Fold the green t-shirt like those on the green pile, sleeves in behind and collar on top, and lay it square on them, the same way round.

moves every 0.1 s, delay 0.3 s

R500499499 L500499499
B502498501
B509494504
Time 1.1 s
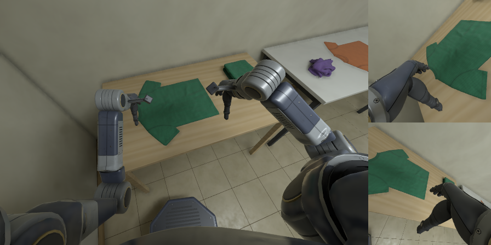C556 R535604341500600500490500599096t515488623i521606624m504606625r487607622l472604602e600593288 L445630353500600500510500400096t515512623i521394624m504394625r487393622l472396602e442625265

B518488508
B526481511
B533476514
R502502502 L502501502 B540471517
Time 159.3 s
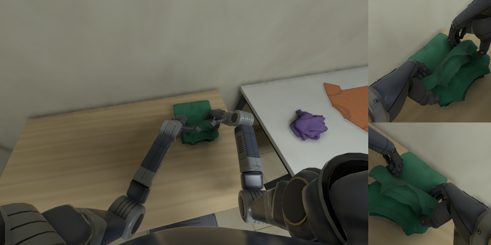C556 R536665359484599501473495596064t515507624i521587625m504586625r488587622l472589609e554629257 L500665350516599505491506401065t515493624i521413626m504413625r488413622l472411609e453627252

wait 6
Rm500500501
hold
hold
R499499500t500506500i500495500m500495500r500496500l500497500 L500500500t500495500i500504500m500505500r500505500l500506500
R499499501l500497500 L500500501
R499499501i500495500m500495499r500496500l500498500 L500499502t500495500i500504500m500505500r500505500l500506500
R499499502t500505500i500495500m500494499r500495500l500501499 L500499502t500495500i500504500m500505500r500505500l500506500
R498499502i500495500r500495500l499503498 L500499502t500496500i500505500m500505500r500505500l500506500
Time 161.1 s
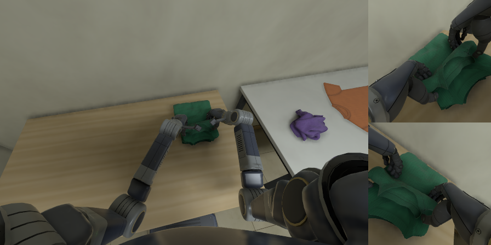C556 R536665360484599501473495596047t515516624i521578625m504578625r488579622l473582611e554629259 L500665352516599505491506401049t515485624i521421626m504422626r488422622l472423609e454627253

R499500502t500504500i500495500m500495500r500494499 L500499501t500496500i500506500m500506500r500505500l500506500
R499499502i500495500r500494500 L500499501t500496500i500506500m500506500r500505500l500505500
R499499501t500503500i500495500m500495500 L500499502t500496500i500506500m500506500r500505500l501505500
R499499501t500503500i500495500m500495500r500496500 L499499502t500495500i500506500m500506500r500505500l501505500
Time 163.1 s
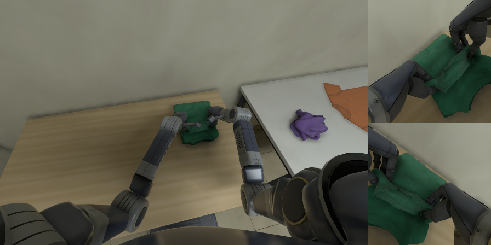C556 R535665363484599501473495596010t515527625i522552626m504553627r488548622l472590609e556628262 L500665355516599505491506401005t515468625i520448626m504449626r487452622l472451609e455626256

Rt505543481i498478489m501489493 Lt506456477m504514493
Rt505544479i498476488m501487493l500498501
Rt506542479m501487493l500497501
Ri498475488 Lt505455476
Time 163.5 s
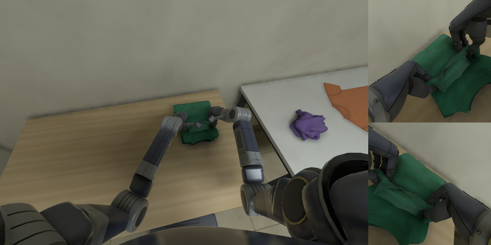C556 R535665363484599501473495596006t515531625i519551626m504552626r488548622l472589609e556628262 L500665355516599505491506401003t516467625i522448626m502449626r487452622l472451609e456626256

R500498498t506542479m502486493l500499500 L500498498
R500495496 L500495497
R501493495t505542478 L500493495
R501491494l501499500 L501491493
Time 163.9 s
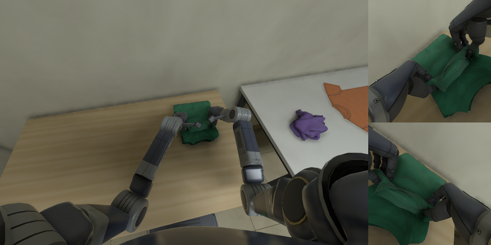C556 R535665363484599501473495596005t515532625i521551626m505553626r488548622l472586610e556628262 L500665355516599505491506401003t516467625i522448626m501449627r487452622l472451609e456626256

R501490493 L501490493
R501489493 L501489493
R501490494 L501490494i496527486
R500491495 L501491495
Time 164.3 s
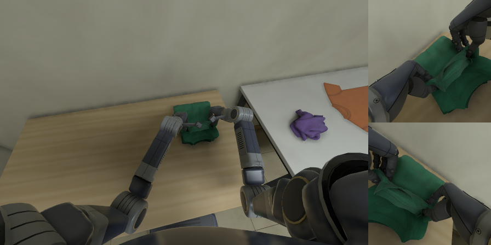C556 R536662361484599501473495596005t516531625i522550626m509552626r488548622l472586610e556628261 L501662353516599505491506401003t516466625i522448626m501449627r487452622l472451609e455627255

R500494496 L501494496
R500496497 L500496497
hold
R500499499
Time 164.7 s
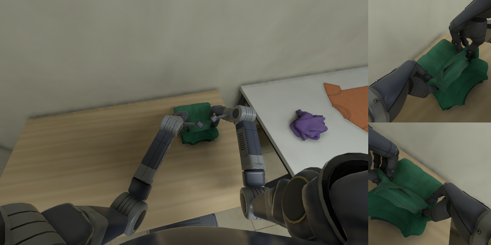C556 R536658359484599501473495596005t516532625i522550626m509552626r488548622l473586610e555628259 L501658351516599505491507401003t516466625i522448626m501449627r487452622l472451609e455627254

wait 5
R500499497 L500500497
R500499495 L501500495
R501500492 L501500492
R502500490 L501500490
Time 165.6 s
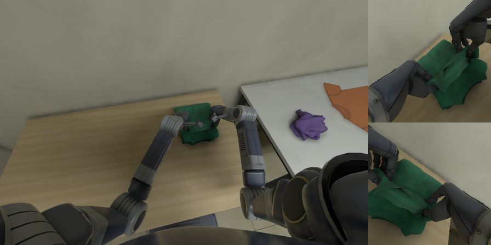C556 R536658359484599501473495596005t516532625i522550626m509552626r488548622l473586610e555628259 L501658351516599505491506401003t516466625i522448626m501449627r487452622l472451609e455627254

R502501488 L502501488
R502501487 L503501487
R502501487 L503502487
R502502487 L502502488
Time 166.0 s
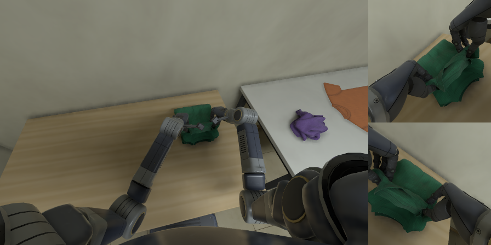C556 R537658356484599501473495596005t516532625i522550626m509552626r488548622l473586610e554629256 L502658348516599505491506401003t516466625i522448626m501449627r487452622l472451609e454627252

R502502489 L502502489
R502502491 L502503490
R501504492 L501504492
R501506493 L500506494
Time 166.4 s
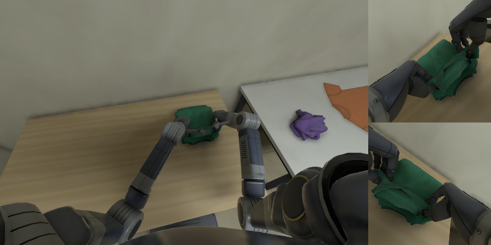C556 R538659351484599501473495596005t516532625i522550626m509552626r488548622l473586610e551629251 L503659343516599505491507401003t516466625i522448626m501449627r487452622l472451609e452628249

R501508495 L500508495
R500509495 L500509495
R500508496 L500507495
R500505497 L500505496
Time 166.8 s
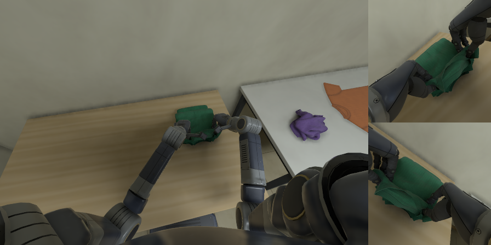C556 R539661348484599501473495596005t516532625i522550626m509552626r488548622l473586610e549629248 L504661340516599505491506401003t516466625i522448626m501449627r487452622l472451609e450629247

R500503498 L500503498
hold
L500500499
hold
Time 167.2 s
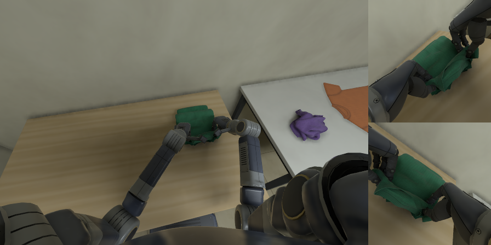C556 R539664347484599501473495596005t516532625i522550626m509552626r488548622l473586610e548629246 L504664338516599505491507401003t516466625i522448626m501449627r487452622l472451609e449629245

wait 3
R500499498t504542479 Lt505457478i496526487
Rt502529488i498489495m496494496r499507501l500499500 L500499498t503470487i498514494m503505496r499492501l498493502
R500499497t500503497i499511500m495512499r499521502 L499499497t500498498i500490501m502487499r498479501l497481502
R500500496t499484499i500526500m496526499r500530500l500498499 L499500496t499518499i499473500m501476500r500470500l500469500
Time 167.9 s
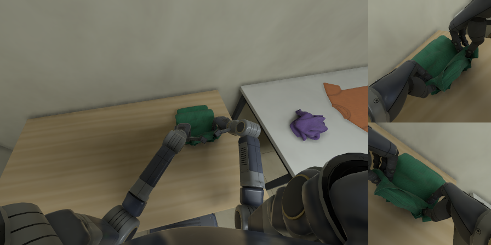C556 R539664347484599501473495596005t516532625i522550626m509552626r488548622l473586610e548629246 L504665338516599505491506401003t516466625i522448626m501449627r487452622l472451609e449629245

R501500495t500479500i500525499r499526500 L500500495t499523499i499475499m501474499r500476499
R501499495t500477500i500525497m499518498r500512499 L500499495t499524500i499480498m502482499r502487498l503485498
R501499495t500490500m500508499r501506499 L499499495t500510500i500492498m501491499r501494499l502494499
R501500495t500498500i500504500m500503500 L499500494t500502500
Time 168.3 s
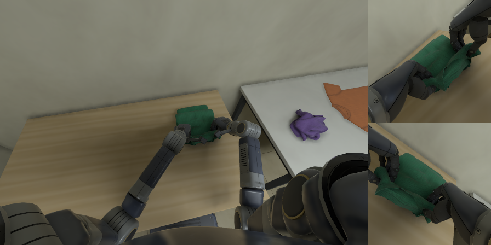C556 R539665345484599501473495596026t515527624i521567626m504569626r487571623l473584609e548629245 L504665337516599505491506401025t515473624i521432627m503433626r486429623l470428611e449629245

R501500495i500498502 L499500494
R501499495i500496502 L499499495t500498500
R501499495t500501500 L500499495i500501500
R501499496 L500500496
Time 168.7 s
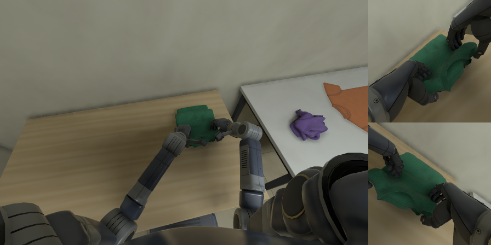C556 R540665344484599501473495596056t515512624i521584624m504581625r488580622l473583609e547629244 L504665335516599505491506401054t515488624i521419625m504419625r488420622l472418610e448629243

R500499497 L499500497
R500499497 L499499498
R500497498 L499496498
R499494499 L500494499
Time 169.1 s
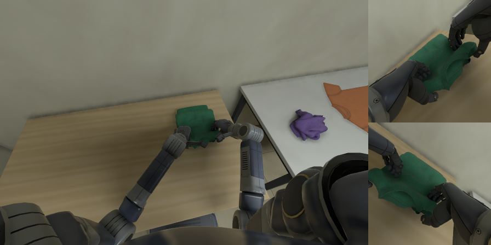C556 R540664342484599501473495596053t515513624i521581626m504581625r488581622l473583609e546629242 L504665334516599505491506401052t515487624i521420625m504419625r488419622l472417609e447629242

R499490500 L500490500
R499486500 L500486500
R499484500 L499484500
R499483500 L500483501
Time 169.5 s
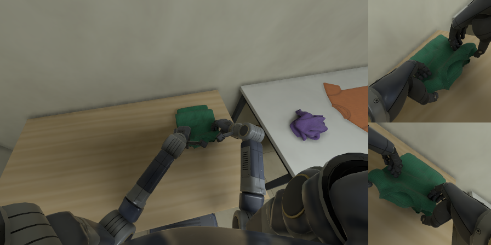C556 R540662342484599501473495596053t515513624i521581626m504581625r488581622l473583609e546629243 L504662334516599505491506401052t515487624i521420625m504419625r488419622l472417609e447629242

R500484501 L500484501
R499486502 L500486501
R498488505 L499488505
R497489509 L498489509
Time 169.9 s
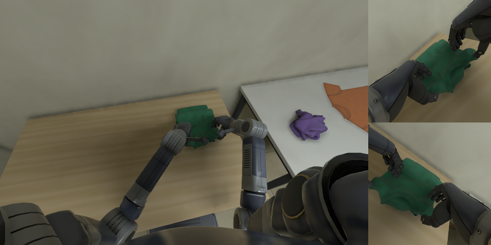C556 R540656342484599501473495596053t515513624i521581626m504581625r488581622l473583609e547629244 L504656334516599505491507401052t515487624i521420625m504419625r488419622l472417609e448629244

R496490514 L498491514
R496491518 L497491518
R495492520 L497491520
R495492519 L497492519
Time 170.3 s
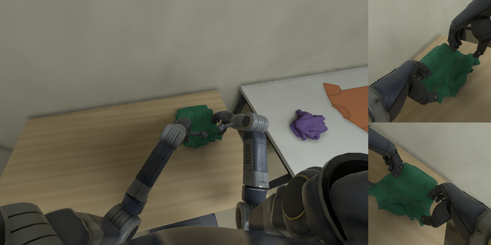C556 R539651346484599501473495596053t515513624i521581626m504581625r488581622l473583609e549629248 L503651337516599505491506401052t515487624i521420625m504419625r488419622l472417609e450629247

R496494514 L497494515
R497496509 L498496509500500500500
R498497504 L499498504
hold
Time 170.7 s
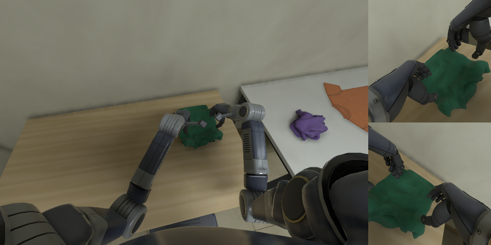C556 R538648354484599500472495596053t515513624i521581626m504581625r488581622l473583609e554629257 L502648346516599505491506401052t515487624i521420625m504419625r488419622l472417609e454627253

hold
hold
B504500503
B514499513
B526498524
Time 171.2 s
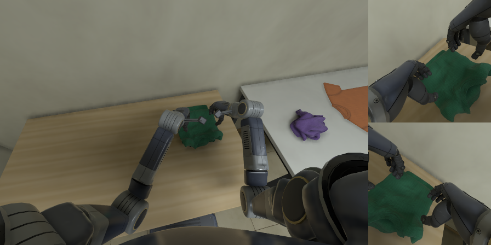C556 R537647356484599501473495596053t515513624i521581626m504581625r488581622l473583609e555628260 L502647348516599504491506401052t515487624i521420625m504419625r488419622l472417609e456626255

B534498530
B533498528
B522499520
B508500508
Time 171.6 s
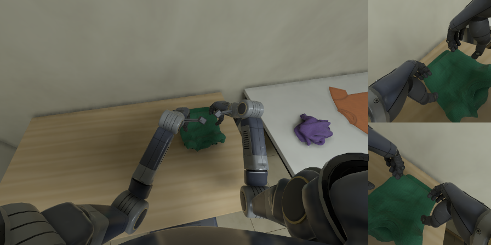C556 R537646357484599501473494596053t515513624i521581626m504581625r488581622l473583609e555628265 L502647349516599505491507401052t515487624i521420625m504419625r488419622l472417609e455627259

hold
L500495490
hold
hold
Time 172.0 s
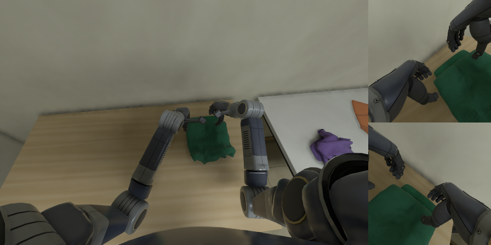C557 R537648354484599500473496596053t515513624i521581626m504581625r488581622l473583609e556628256 L502648346516599504491505401052t515487624i521420625m504419625r488419622l472417609e456626251

hold
hold
hold
hold
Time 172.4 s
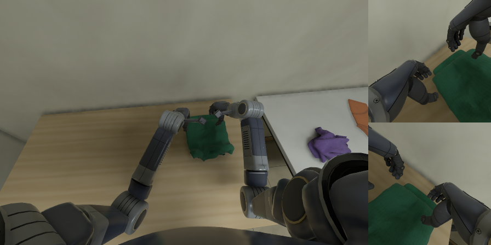C556 R537647357484599501473495596053t515513624i521581626m504581625r488581622l473583609e555628262 L502647349516599505491506401052t515487624i521420625m504419625r488419622l472417609e455627257

hold
R501500500501499500500 L499500500501501500500
R503500501501498500500 L498500501501502500500
R505499500502497500500 L498500500502504500500
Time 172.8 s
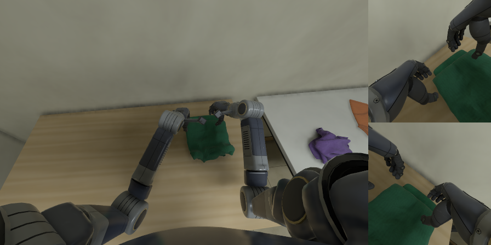C556 R537647356484599501473495596053t515513624i521581626m504581625r488581622l473583609e555628260 L502647348516599505491506401052t515487624i521420625m504419625r488419622l472417609e455627255

R507499499504496500500 L498499500504506501500
R510499498505495501500 L497499499506507501500
R512499498505494501500 L496500499507509500500
R513500499506493501500 L496501500507510500500
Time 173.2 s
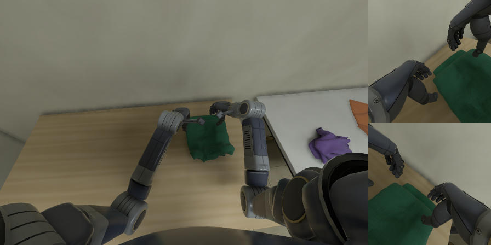C556 R538647356484599502470493595053t515513624i521581626m504581625r488581622l473583609e555628260 L501648348516599506487508401052t515487624i521420625m504419625r488419622l472417609e455627254

R514500500507492501500 L496500501507511500500
R515500500508492501500 L496500501508512499500
R515499500508491502500 L495501500508512499500
R514500499507491503500 L495501500508512498500
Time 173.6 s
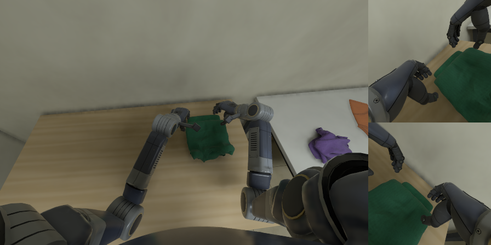C556 R544647357483598509461485591053t515513624i521581626m504581625r488581622l473583609e555628258 L500648349516598513474517405052t515487624i521420625m504419625r488419622l472417609e452628252

R514499499508491503500 L496501500508512498500
R512500499508491503500 L496502501508511498500
R511500500507491503500 L496501501508511497500
R508500499506492503500 L496501500508511497500
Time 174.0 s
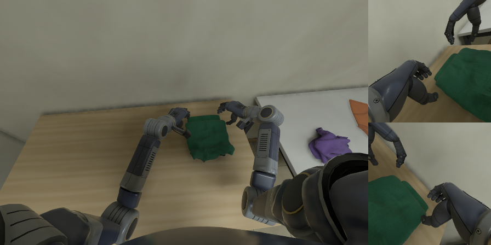C556 R550647357478596518450474583053t515513624i521581626m504581625r488581622l473583609e556628258 L499648350521595521458528414052t515487624i521420625m504419625r488419622l472417609e449629248

R506500499506492503500 L497502500507510497500
R504501499506492504500 L498502500506509496500
R503502499506493504500 L499502500507509496500
R503504499507492505500 L499504500507509496500
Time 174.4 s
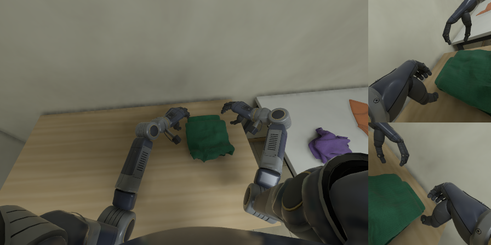C556 R555647357470592525441461571053t515513624i521581626m504581625r488581622l473583609e559628260 L498649351530591529444541428052t515487624i521420625m504419625r488419622l472417609e446629246

R503505499507491506500 L498505500507510495500
R502507499506491506500 L498506501507510495500
R502508500506491506500 L499506501506510494500
R502509500506490507500 L499507501506510494500
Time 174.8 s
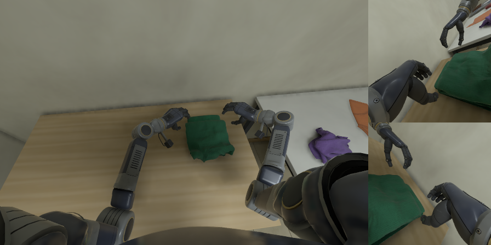C556 R556648358462588530436452560053t515513624i521581626m504581625r488581622l473583609e561627262 L498650352539586532439550439052t515487624i521420625m504419625r488419622l472417609e446629246

R502509500506491507500 L498507501506509494500
R502508500505492506500 L499506501505508494500
R501508500505493506500 L499506500505508495500
R501507500504494505500 L499506500504507496500
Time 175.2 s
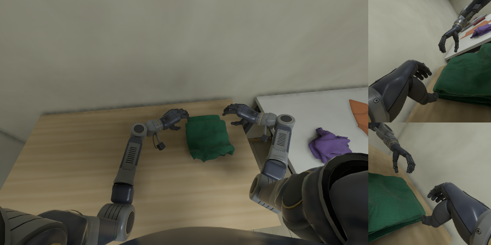C556 R557652358447579531434439543053t515513624i521581626m504581625r488581622l473583609e566624269 L498653353553578533435562456052t515487624i521420625m504419625r488419622l472417609e447628251

R501506500503495504500 L498505500503505496500
R500503500502496503500 L498503499502503497500
R500502499501497502500 L499501499501502498500
hold
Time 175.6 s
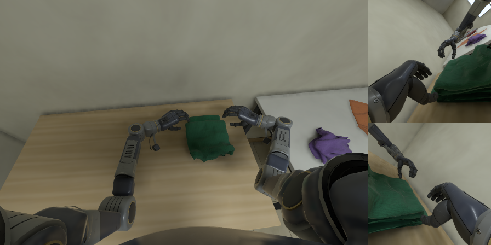C556 R558655358438572531435431533053t515513624i521581626m504581625r488581622l473583609e570622274 L498655353561572532436569466052t515487624i521420625m504419625r488419622l472417609e447627255

hold
hold
R497500499 L501501499
R496502500 L503502500
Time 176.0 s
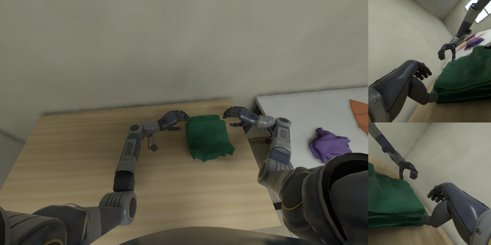C556 R558657358434569530437428528053t515513624i521581626m504581625r488581622l473583609e572620277 L498656353565569531437572470052t515487624i521420625m504419625r488419622l472417609e447627257

R494504500 L504503501
R493505500 L506503501
R491504500 L507502501
R491503500 L507502501
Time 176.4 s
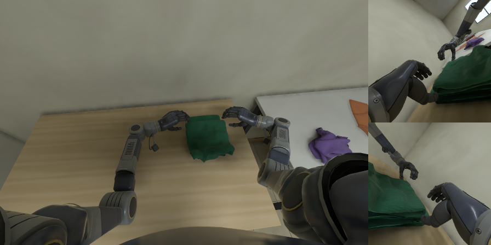C556 R557657359435570530436428529053t515513624i521581626m504581625r488581622l473583609e572620277 L499657354565570531437572470052t515487624i521420625m504419625r488419622l472417609e447627258

R490501500 L507501501
R490500500 L507500501
R490499500 L507499502
R490499501 L507499502
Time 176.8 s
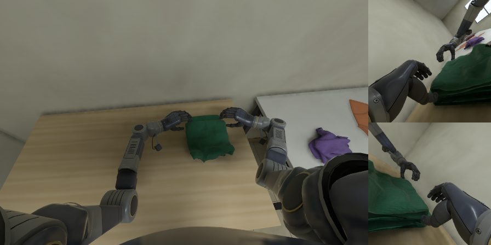C556 R553659359435570530436428529053t515513624i521581626m504581625r488581622l473583609e570620277 L502659354565570531437572470052t515487624i521420625m504419625r488419622l472417609e448626259

R490498501 L508499502
R491497501 L508498502
R491497500 L507497501
R491497500 L506497501
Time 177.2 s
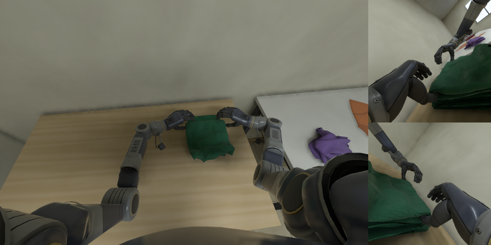C556 R549659360435570530436428529053t515513624i521581626m504581625r488581622l473583609e568621276 L505659356565570531437572469052t515487624i521420625m504419625r488419622l472417609e449626260

R492496500 L505497501
R493496500 L505497500
R494497500 L505497500
R494497500 L505497501
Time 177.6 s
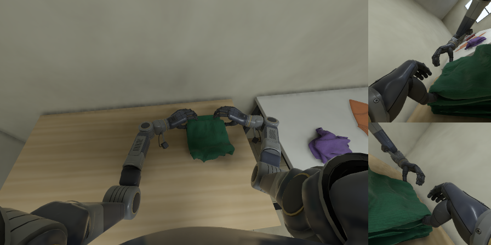C556 R546658361435570530436428529053t515513624i521581626m504581625r488581622l473583609e567622276 L509658357565570531437572470052t515487624i521420625m504419625r488419622l472417609e450626261

R495498499 L503498500
R497498499 L502498500
R498498499
hold
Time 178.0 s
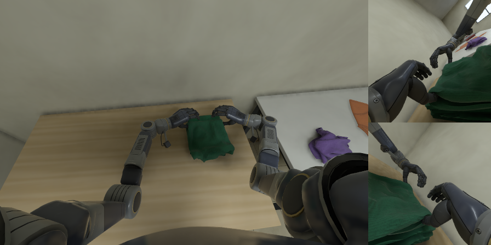C556 R543657361435570530436428529053t515513624i521581626m504581625r488581622l473583609e565623275 L511657357565570531437572470052t515487624i521420625m504419625r488419622l472417609e450625262

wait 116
R499499500 L499499499
R499498501 L499498501
R499497502 L499497503
R499496504 L498497504
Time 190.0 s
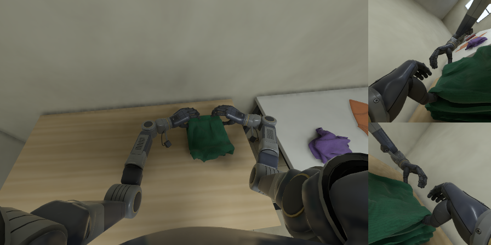C556 R543657361435570530436428529053t515513624i521581626m504581625r488581622l473583609e565623275 L512657357565570531437572470052t515487624i521420625m504419625r488419622l472417609e451625262

R499496505 L498496504
R500496505 L499496505
R500496505 L499497505
R499496506 L498497505
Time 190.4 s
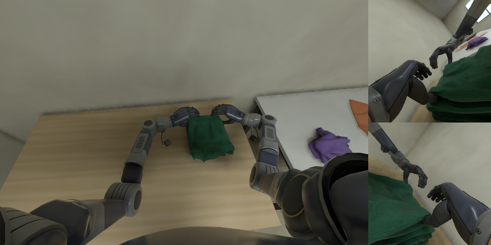C556 R543656363435570530436428529053t515513624i521581626m504581625r488581622l473583609e565622276 L511656359565570531437572470052t515487624i521420625m504419625r488419622l472417609e451625264

R499497506 L498497505
R499498506 L499497506
R499498506 L499498506
R499498506 L498498507
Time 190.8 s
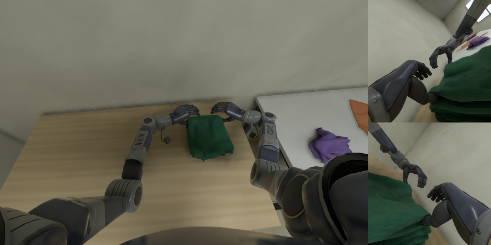C556 R543655366435570530437428529053t515513624i521581626m504581625r488581622l473583609e566620279 L511655362565570531437572470052t515487624i521420625m504419625r488419622l472417609e451623267

R499498507 L497498507
R499498508 L497498507
R499498507 L498499507
R499498506 L498498506
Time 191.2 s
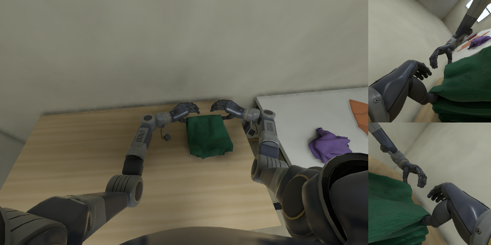C556 R543654369435570530437428529053t515513624i521581626m504581625r488581622l473583609e567619283 L511654365565570531437572470052t515487624i521420625m504419625r488419622l472417609e451622270

R499498506 L498498505
R499498505 L498498504
R499499502 L499499502
R500498501 L499499501
